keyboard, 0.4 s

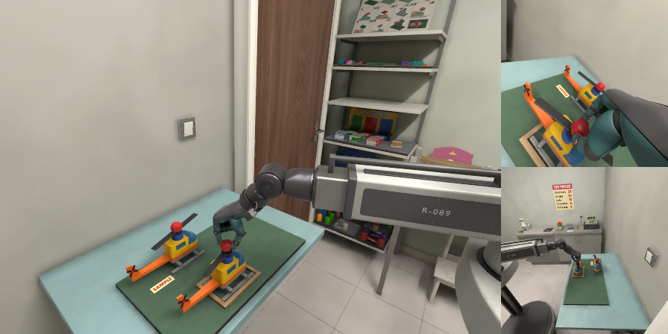R -55 457 579, -1 100 -4, -91 1 41, 7, tips 17 29 122, 17 69 123, 7 33 70, -8 29 64, -17 31 56. Base. Camera 613, 1 37 93, 100 -2 0

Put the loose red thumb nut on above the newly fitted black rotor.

> s1 e42 l1 x7
